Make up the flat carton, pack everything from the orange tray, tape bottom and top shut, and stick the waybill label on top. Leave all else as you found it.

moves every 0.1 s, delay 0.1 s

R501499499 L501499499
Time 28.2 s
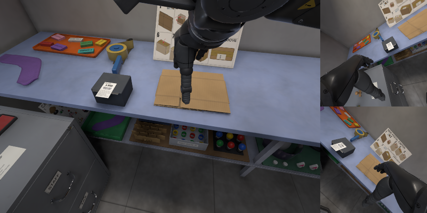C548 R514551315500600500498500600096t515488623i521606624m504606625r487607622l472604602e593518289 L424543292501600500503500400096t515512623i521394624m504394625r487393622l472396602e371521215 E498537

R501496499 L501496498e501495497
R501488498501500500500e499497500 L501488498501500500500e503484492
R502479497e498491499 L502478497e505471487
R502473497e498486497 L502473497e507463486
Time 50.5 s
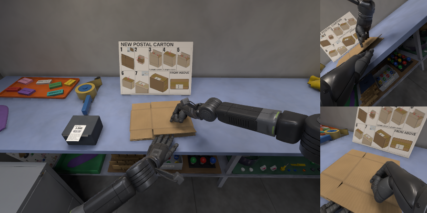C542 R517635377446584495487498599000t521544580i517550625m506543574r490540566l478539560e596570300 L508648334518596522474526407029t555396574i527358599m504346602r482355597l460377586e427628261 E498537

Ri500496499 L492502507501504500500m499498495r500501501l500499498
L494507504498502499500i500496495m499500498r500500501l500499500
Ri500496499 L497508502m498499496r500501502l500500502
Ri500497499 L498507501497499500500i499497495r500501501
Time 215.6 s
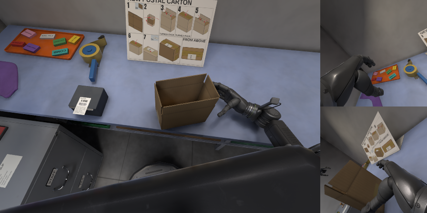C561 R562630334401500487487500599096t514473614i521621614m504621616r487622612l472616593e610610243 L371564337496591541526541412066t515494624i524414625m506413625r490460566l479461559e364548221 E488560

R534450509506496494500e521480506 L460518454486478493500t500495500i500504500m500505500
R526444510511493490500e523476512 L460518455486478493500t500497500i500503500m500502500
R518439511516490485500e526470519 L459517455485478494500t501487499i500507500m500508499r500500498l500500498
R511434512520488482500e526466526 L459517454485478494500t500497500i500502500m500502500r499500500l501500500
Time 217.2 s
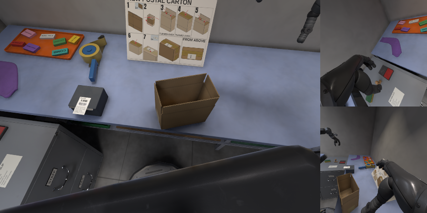C561 R579557345444580481428464560096t514473614i521621614m504621616r487622612l472616593e634553271 L337578298500600501578500438056t515489624i524418626m506418625r490460566l478461560e367546205 E488560

R500484503506497495500e495506514
R500485503506497495500e493512518
R500484504506497495500e492510519
R501485503505497495500
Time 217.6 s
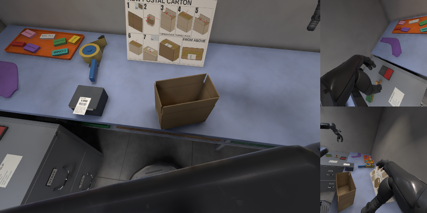C561 R580551346450586486423464553096t514473614i521621614m504621616r487622612l472616593e631556277 L337579298500600501578500438056t515489624i524418626m506418625r490460566l478461560e367546205 E488560

R500484502505497495500
R500485502505497495500
R500485502505497495500
R501490502
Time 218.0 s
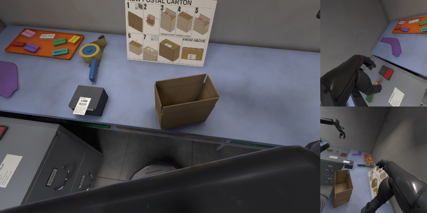C561 R580545347457590490419466547096t514473614i521621614m504621616r487622612l472616593e628557284 L337579298500600500578500438056t515489624i524418626m506418625r490460566l478461560e367546205 E488560

R500496501502499499500
hold
hold
hold
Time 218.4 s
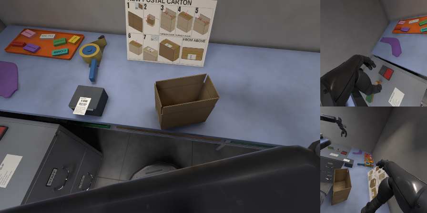C561 R580544348459591492417467545096t514473614i521621614m504621616r487622612l472616593e628557285 L337579298500600501578500438056t515489624i524418626m506418625r490460566l478461560e367546205 E488560

hold
hold
L500500502
hold
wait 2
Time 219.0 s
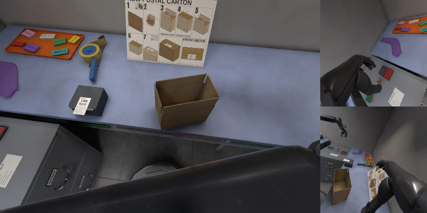C561 R580544348459591492417467545096t514473614i521621614m504621616r487622612l472616593e628557285 L337579298500600501578500438056t515489624i524418626m506418625r490460566l478461560e367546205 E488560

hold
B503504493
B508510481
R498499502 B514517468
B519523457
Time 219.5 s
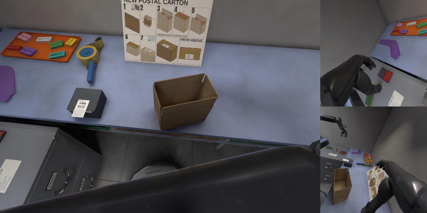C561 R580544348459591492417466545096t514473614i521621614m504621616r487622612l472616593e626557286 L337578298499600501578501438056t515489624i524418626m506418625r490460566l478461560e365546206 E488560

B524529446
B528533437
B532536431
B533537428
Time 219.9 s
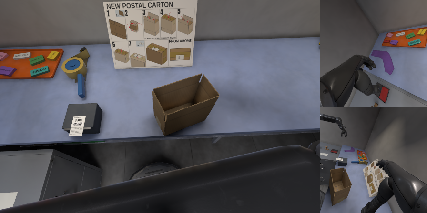C561 R580544348459591492417467545096t514473614i521621614m504621616r487622612l472616593e628557286 L337579299500600501578500438056t515489624i524418626m506418625r490460566l478461560e367546206 E488560

B534538425
B534538425
B532537429
B529534435
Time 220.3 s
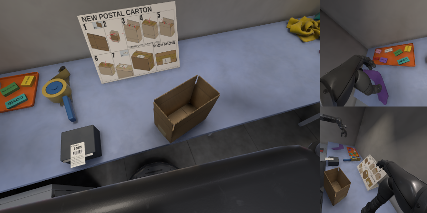C561 R581543348459591492417467545096t514473614i521621614m504621616r487622612l472616593e628557285 L338579298500600500578500438056t515489624i524418626m506418625r490460566l478461560e367546205 E488560

B525529444
B521524453
B516519464
B510513476
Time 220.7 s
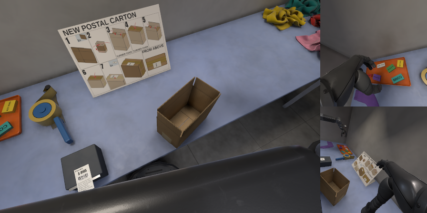C561 R581544348459591492417467545096t514473614i521621614m504621616r487622612l472616593e629557284 L338579298500600500578500438056t515489624i524418626m506418625r490460566l478461560e367546205 E488560

B504505490
hold
hold
hold
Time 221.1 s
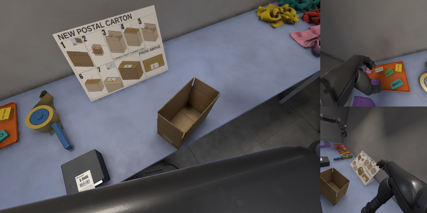C561 R581544348459591492417467545096t514473614i521621614m504621616r487622612l472616593e628557285 L338578298500600501578500438056t515489624i524418626m506418625r490460566l478461560e366546205 E488560

hold
hold
hold
hold
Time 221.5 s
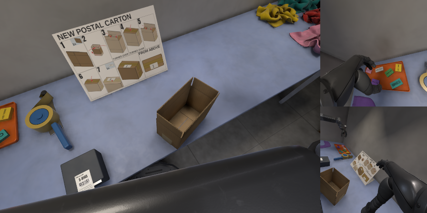C561 R580544348459591492417467545096t514473614i521621614m504621616r487622612l472616593e628557285 L338579298500600500578500438056t515489624i524418626m506418625r490460566l478461560e367546205 E488560

hold
hold
R500502500e499504502 L500502500
R500507501e498511504 L500507501e500504500
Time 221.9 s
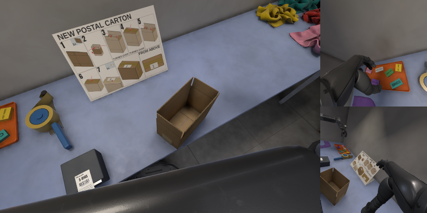C561 R580544347459591492417467545096t514473614i521621614m504621616r487622612l472616593e628557285 L337579298500600501578500438056t515489624i524418626m506418625r490460566l478461560e367545205 E488560

R500513501e497518505 L500513501e500509500
R500518501e497523505 L500518501e500513500
R500523501e498525503 L500522501e501514499
R500524501e499525502 L500523500e501514499
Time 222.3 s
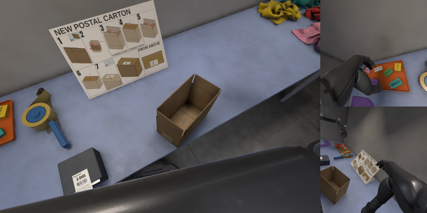C562 R581545347459591492417467545096t514473614i521621614m504621616r487622612l472616593e627559285 L338581297500600500578500438056t515489624i524418626m506418625r490460566l478461560e367543204 E488560

R500522501e499524503 L500522501e501516500
R500521501e499525504 L500521501e500518501
R499523501499500500500e499526504 L500522501499500500500e501518501
R499524501e499527504 L500523501e501519500
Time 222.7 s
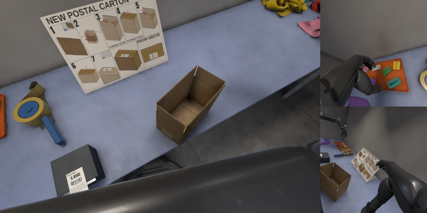C563 R581545344459591491417467546096t514473614i521621614m504621616r487622612l472616593e627560284 L338580294500600500578500438056t515489624i524418626m506418625r490460566l478461560e368540201 E488560

R500523501e499527504 L500523501e501519500
R500523501e499527504 L500523501e501519499
R500522501e499525504 L500522500e501517499
R500521501e500523503 L500520500e501515500
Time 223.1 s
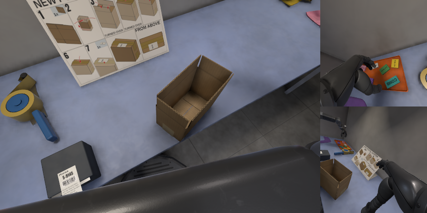C564 R582545341459591491417467546096t514473614i521621614m504621616r487622612l472616593e628562282 L339580291500600500578500438056t515489624i524418626m506418625r490460566l478461560e369539198 E488560

R500520500e500523503 L500519501e502514500
R500521500e500525504 L500521501e502515500
R500523501e500526505 L500523501e502516500
R500522501e500526505 L500522501e503516500
